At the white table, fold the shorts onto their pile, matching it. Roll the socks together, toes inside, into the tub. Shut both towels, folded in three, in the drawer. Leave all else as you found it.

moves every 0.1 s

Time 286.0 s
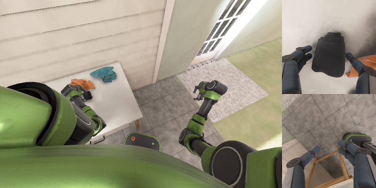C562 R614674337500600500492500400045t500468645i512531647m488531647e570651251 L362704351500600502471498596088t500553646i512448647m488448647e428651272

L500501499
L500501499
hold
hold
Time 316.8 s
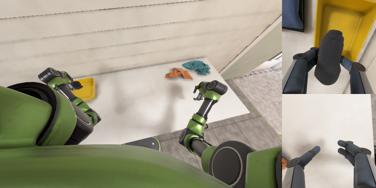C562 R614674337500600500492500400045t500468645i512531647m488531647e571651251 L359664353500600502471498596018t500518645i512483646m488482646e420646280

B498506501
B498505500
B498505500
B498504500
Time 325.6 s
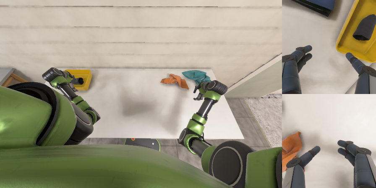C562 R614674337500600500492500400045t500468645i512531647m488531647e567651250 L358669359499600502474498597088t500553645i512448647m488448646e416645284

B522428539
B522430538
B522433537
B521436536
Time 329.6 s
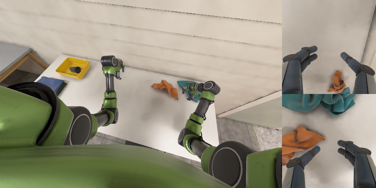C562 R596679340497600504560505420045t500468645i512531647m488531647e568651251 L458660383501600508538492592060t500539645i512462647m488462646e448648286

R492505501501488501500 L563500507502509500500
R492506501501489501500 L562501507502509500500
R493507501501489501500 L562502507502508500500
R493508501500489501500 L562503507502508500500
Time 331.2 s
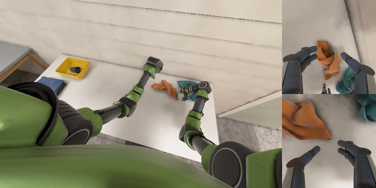C562 R589693342491600503592510461045t500468645i512531647m488531647e570649257 L534669389503599515570488570060t500539645i512462647m488462646e475638297

hold
hold
hold
hold
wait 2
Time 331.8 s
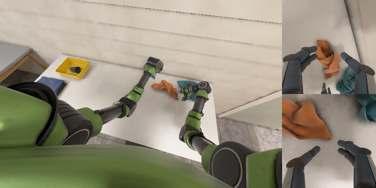C562 R589693342491600504592510462045t500468645i512531647m488531647e570649256 L535669389503599515570487570060t500539645i512462647m488462646e476638297

L497499500
hold
hold
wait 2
R500502501t500505500i500494500m500495500
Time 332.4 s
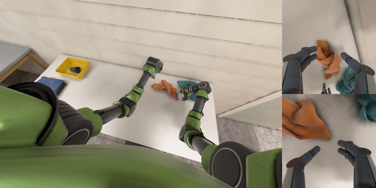C562 R589693342491600504592510462045t500468645i512531647m488531647e570649256 L534669389503599515570487570060t500539645i512462647m488462646e475638297

R501505503
R503509506t500505500i500494500m500495500
R503511507i500498499
R503513507t500506499i500495499m500495499
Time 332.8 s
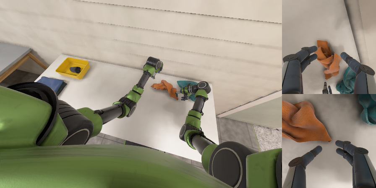C562 R590696344491600503592510462034t500474645i512525647m488525647e571648258 L534669389503599515570487570060t500539645i512462647m488462646e475638298

R502515506t500502500i500498500m500498500
R501516504i500500501m500499500
R501516503t500498500i500502500m500501500
R500514502t500499500i500501500
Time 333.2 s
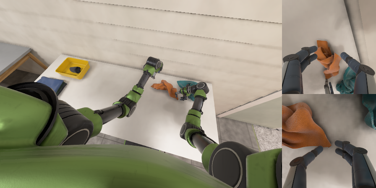C562 R590701345491600503592510462030t500476645i512523647m488523647e572647260 L534669389503599515570487570060t500539645i512462647m488462646e475638297

R500511501
hold
hold
R499500499
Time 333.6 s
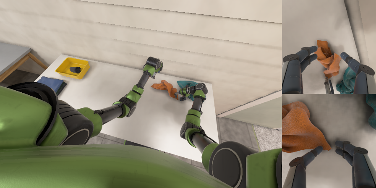C562 R591704346491600504592510462032t500475645i512524647m488524646e572647260 L534669389503599515570487570060t500539645i512462647m488462646e475638297

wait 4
R499500499
R499501499
hold
R499502500
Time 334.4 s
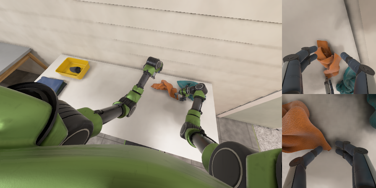C562 R590705346491600504592510462032t500475645i512524647m488524646e572647260 L534669389503599515570487570060t500539645i512462647m488462646e475638297

R499502500
R499502500
R499502499
hold
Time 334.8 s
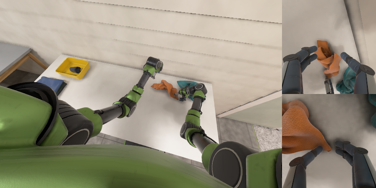C562 R590706346491600504592510462031t500475645i512524647m488524646e572647260 L534669389503599515570487570060t500539645i512462647m488462646e475638297

R499501499
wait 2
Rt500504500i500495500m500496500
hold
R498501500t500504500m500496500
Rt500504500i500496500m500496500
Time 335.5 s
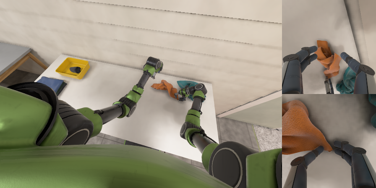C562 R590706346491600504592510462024t500479645i512519646m488521646e572647260 L534669389503599515570487570060t500539645i512462647m488462646e475638298

Rt500504500i500496500m500496500
R499500499t500504500i500496500m500496500
Rt500504500i500496500m500496500
R499501499t500504500i500496500m500496500
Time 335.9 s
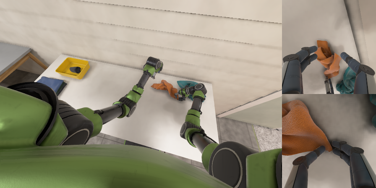C562 R590706346491600504592510462016t500483645i512515646m488517646e572647260 L534669389503599515570487570060t500539645i512462647m488462646e475638298

Rt500504500i500496500m500496500
Rt500504500i500496500m500496500
Rt500505500i500496500m500496500
Rt500505500i500496500m500495500
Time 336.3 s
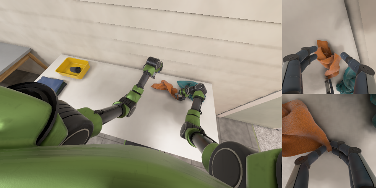C562 R590706346491600504592510462010t500485646i512511646m488514647e572647261 L534669389503599515570487570060t500539645i512462647m488462646e476638298

Rt500501500i500495500m500495500
Ri500495500m500494500
Ri500495500m500493499
Ri500494500m500493499
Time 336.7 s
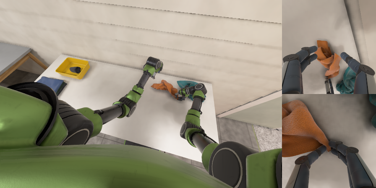C562 R590706347491600504592510462007t500485646i512507647m488512648e572647261 L534669389503599515570487570060t500539645i512462647m488462646e476638298

Ri500494500m500493499
Ri500494499m500493499
R499501498t500509497i500495497m500493497
Rt500516494i500490495m500489495
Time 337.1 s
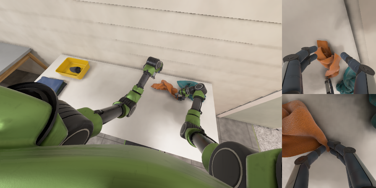C562 R590706347491600504592510462005t500484646i512503647m488509648e572647261 L534669389503599515570487570060t500539645i512462647m488462646e476638298

Rt500521491i500486493m500485493
R499501499i500487493
Rm500490495
R499501499
hold
R498501499
hold
R498501500
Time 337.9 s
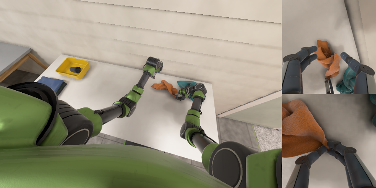C562 R590706347491599504592510462000t500487645i512503646m488504645e572647260 L534669389503599515570487570060t500539645i512462647m488462646e475638298

R498501500
hold
R498501499
R498501499
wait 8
R498497499501500500500 L492497497501501500500
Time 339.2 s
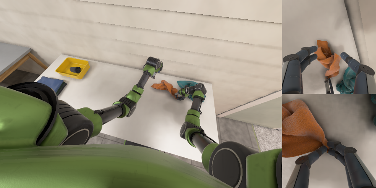C562 R590706347491600504592510462000t500487645i512503646m488504645e572647261 L534669389503599515570487570060t500539645i512462647m488462646e475638298

R498491499502501499500 L483495495503502499500
R498480500503501499500 L471492492505503498500
R497469501503502498500 L463489490506505496500
R496460502504502498500 L459487488506506496500
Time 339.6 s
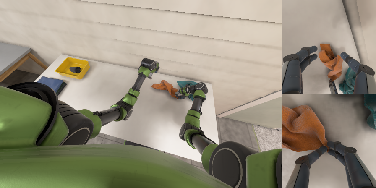C562 R589699347492599507591510460000t500487645i512503646m488504645e571648259 L525666387507598520573481566060t500539645i512462647m488462646e470642293

R495456502504502498500 L459486488506506496500
R495454503504501498500 L463486488506505497500
R495453504504501498500 L468486489506505497500
R494453504506502498500 L473487489506505497500
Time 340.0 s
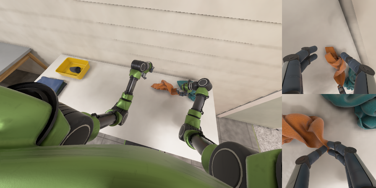C562 R588684348495599512591510459000t500487645i512503646m488504645e570648258 L513661384512596526576474560060t500539645i512462647m488462646e462647286

R493453504508504498500 L476488490506504497500
R491454505510504497500 L480488490505504497500
R490454506510505497500 L483488491504503497500
R488455508510504497500 L486489491504503498500
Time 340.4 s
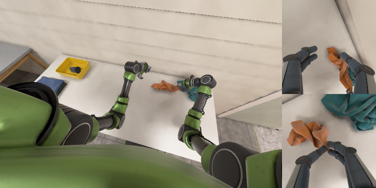C562 R585669351499597523589511456000t500487645i512503646m488504645e569649257 L507657381517593531577468555060t500539645i512462647m488462646e458650281

R488456509509504497500 L489490492504503498500
R487456510509504497500 L491491492504504498500
R487456509509504497500m500491496 L492490493505504498500
R486456509509504498500 L493491492505504498500
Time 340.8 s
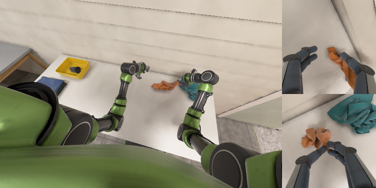C562 R581654354504594533587513453000t500487645i512503646m488504645e567649258 L504654378520591535579463550060t500539645i512462647m488462646e456651278

R486455509509504498500 L493491492506504498500
R487455510509504498500 L494491492506504498500
R487455510508503497500 L494490493506504498500
R488456510508503497500 L494490493506505498500
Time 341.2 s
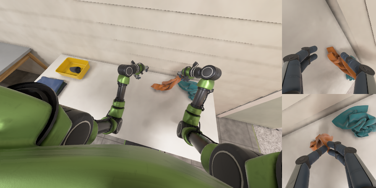C562 R577639358508591542586515451000t500487645i512503646m488504645e567647263 L502651376524588540580458543060t500539645i512462647m488462646e454652274

R488455510508503498500 L494490493506505497500
R489455509509503499500 L494490493505505497500
R489455509509503500500 L494490492505504498500
R490455508509503500500 L495490493505504498500
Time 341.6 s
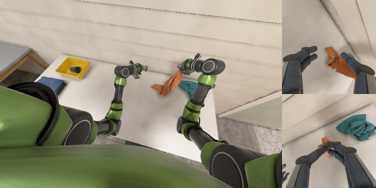C562 R574624362511586550584519450000t500487645i512503646m488504645e567644269 L501648374529585544581453536060t500539645i512462647m488462646e452653271

R491455509508503501500 L495490493506504498500
R491455509508503501500 L495490493506504498500
R491455509508503501500 L496490493506504498500
R491454509508503500500 L496490493505504498500
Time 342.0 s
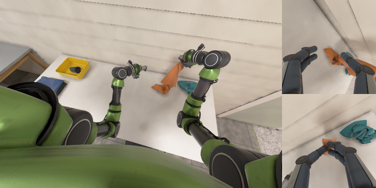C562 R571609366512581557582524449000t500487645i512503646m488504645e567640276 L499645372533581549581449529060t500539645i512462647m488462646e451653268

R491454508508503500500 L496490494505504498500
R491454509507503500500 L496490494505504498500
R491455509507503501500 L497490494505504498500
R491454509508503501500 L497490494505504498500
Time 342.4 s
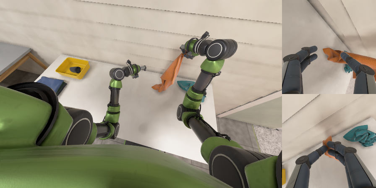C562 R568594369514576563580529448000t500487645i512503646m488504645e567634285 L498641371537577551581446522060t500539645i512462647m488462646e450654266

R492455509508503501500 L497490494505503498500
R492454508508502501500 L497490494505503498500
R492454508507502500500 L498490494505503498500
R492454509507502500500 L498490494505504498500
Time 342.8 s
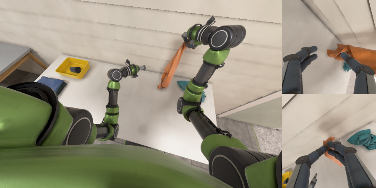C562 R565579373515571569579534448000t500487645i512503646m488504645e566627293 L497638369541573554581443516060t500539645i512462647m488462646e449654264

R492456509507503500500 L498490494505504498500
R494462508506503501500 L498491495504503498500
R495470505505502501500 L499493496503502499500
R497481502
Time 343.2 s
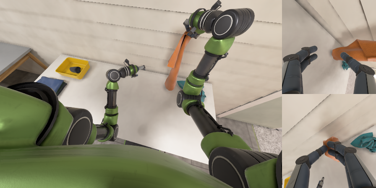C562 R563567376517567573577537448000t500487645i512503646m488504645e565619301 L497635368544570556580441511060t500539645i512462647m488462646e449654263

R499491500502500500500 L500498498
R500497499
hold
hold
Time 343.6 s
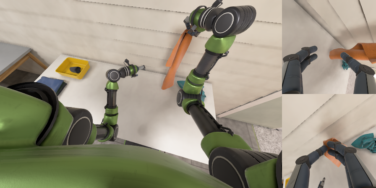C562 R563566376517566573577538449000t500487645i512503646m488504645e564618301 L497635368544570556580441510060t500539645i512462647m488462646e449654263

hold
hold
R500500498 L501499498
hold
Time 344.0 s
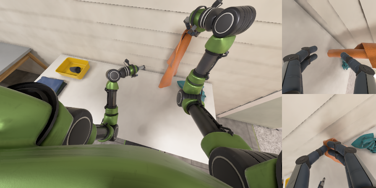C562 R563566376517566573577538449000t500487645i512503646m488504645e564618301 L497635368544570556580441510060t500539645i512462647m488462646e449654263

hold
R500499498
hold
hold
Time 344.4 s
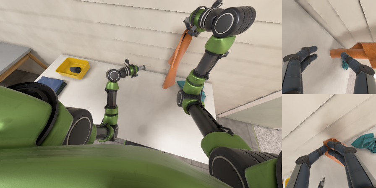C562 R563566376517566573577538449000t500487645i512503646m488504645e564618301 L497635368544570556580441510060t500539645i512462647m488462646e449654263

hold
hold
hold
hold
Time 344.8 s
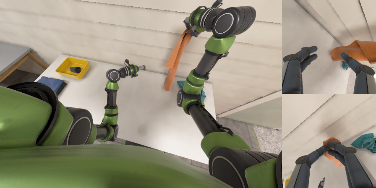C562 R563566376517566573577538449000t500487645i512503646m488504645e564618301 L497635368544570556580441510060t500539645i512462647m488462646e449654263

hold
hold
hold
hold
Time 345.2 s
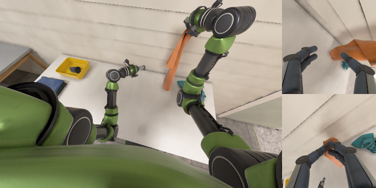C562 R563566376517566573577538449000t500487645i512503646m488504645e564618301 L497635368544570556580441510060t500539645i512462647m488462646e449654263

hold
hold
hold
hold
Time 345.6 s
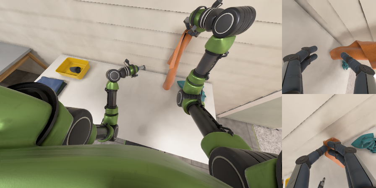C562 R563566376517566573577538449000t500487645i512503646m488504645e564618301 L497635368544570556580441510060t500539645i512462647m488462646e449654263

hold
hold
hold
hold
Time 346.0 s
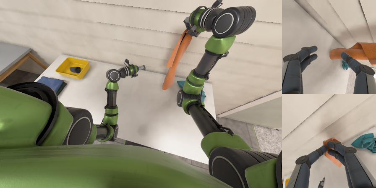C562 R563566376517566573577538449000t500487645i512503646m488504645e564618301 L497635368544570556580441510060t500539645i512462647m488462646e449654263

hold
hold
hold
hold
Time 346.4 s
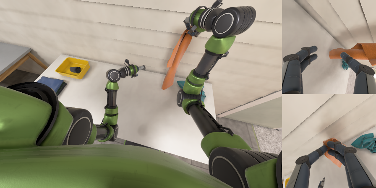C562 R563566376517566573577538449000t500487645i512503646m488504645e564618301 L497635368544570556580441510060t500539645i512462647m488462646e449654263

hold
hold
hold
hold
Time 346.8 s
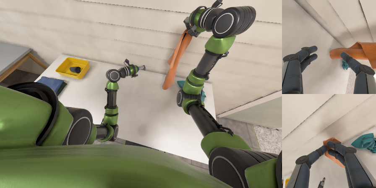C562 R563566376517566573577538449000t500487645i512503646m488504645e564618301 L497635368544570556580441510060t500539645i512462647m488462646e449654263

hold
hold
hold
hold
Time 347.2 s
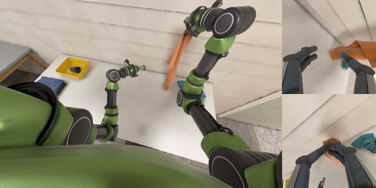C562 R563566376517566573577538449000t500487645i512503646m488504645e564618301 L497635368544570556580441510060t500539645i512462647m488462646e449654263

hold
hold
hold
hold
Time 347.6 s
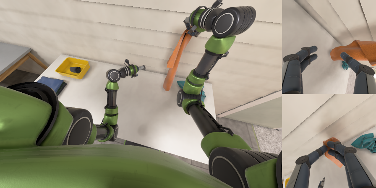C562 R563566376517566573577538449000t500487645i512503646m488504645e564618301 L497635368544570556580441510060t500539645i512462647m488462646e449654263

hold
hold
hold
hold
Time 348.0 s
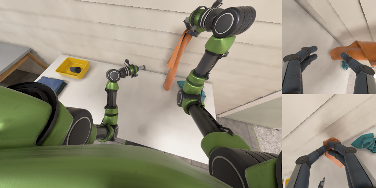C562 R563566376517566573577538449000t500487645i512503646m488504645e564618301 L497635368544570556580441510060t500539645i512462647m488462646e449654263

hold
hold
hold
hold
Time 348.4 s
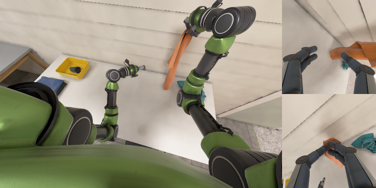C562 R563566376517566573577538449000t500487645i512503646m488504645e564618301 L497635368544570556580441510060t500539645i512462647m488462646e449654263

hold
hold
hold
hold
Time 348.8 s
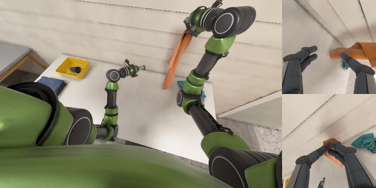C562 R563566376517566573577538449000t500487645i512503646m488504645e564618301 L497635368544570556580441510060t500539645i512462647m488462646e449654263

hold
hold
hold
hold
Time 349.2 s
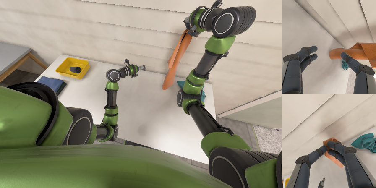C562 R563566376517566573577538449000t500487645i512503646m488504645e564618301 L497635368544570556580441510060t500539645i512462647m488462646e449654263

hold
hold
hold
hold
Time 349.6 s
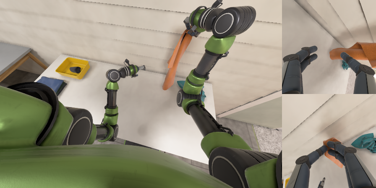C562 R563566376517566573577538449000t500487645i512503646m488504645e564618301 L497635368544570556580441510060t500539645i512462647m488462646e449654263

hold
hold
hold
hold
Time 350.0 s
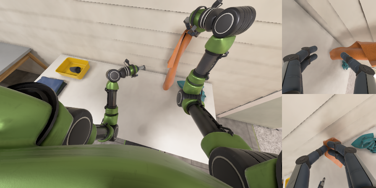C562 R563566376517566573577538449000t500487645i512503646m488504645e564618301 L497635368544570556580441510060t500539645i512462647m488462646e449654263

hold
hold
hold
hold
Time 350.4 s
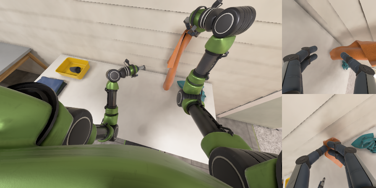C562 R563566376517566573577538449000t500487645i512503646m488504645e564618301 L497635368544570556580441510060t500539645i512462647m488462646e449654263

hold
hold
hold
hold
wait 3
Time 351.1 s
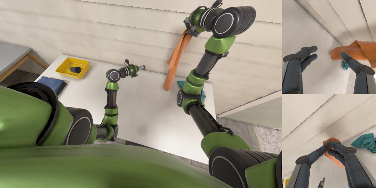C562 R563566376517566573577538449000t500487645i512503646m488504645e564618301 L497635368544570556580441510060t500539645i512462647m488462646e449654263

hold
hold
hold
hold
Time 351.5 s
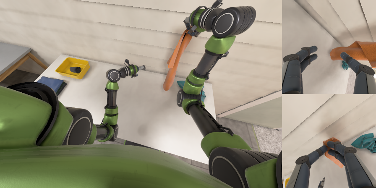C562 R563566376517566573577538449000t500487645i512503646m488504645e564618301 L497635368544570556580441510060t500539645i512462647m488462646e449654263

hold
hold
hold
hold
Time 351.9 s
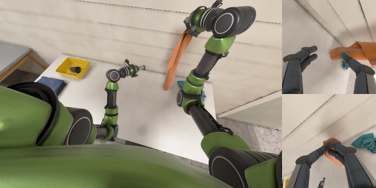C562 R563566376517566573577538449000t500487645i512503646m488504645e564618301 L497635368544570556580441510060t500539645i512462647m488462646e449654263

hold
hold
hold
hold
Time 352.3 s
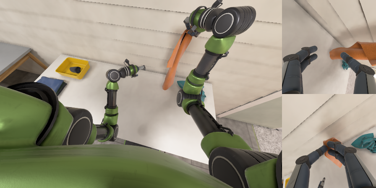C562 R563566376517566573577538449000t500487645i512503646m488504645e564618301 L497635368544570556580441510060t500539645i512462647m488462646e449654263

hold
hold
hold
hold
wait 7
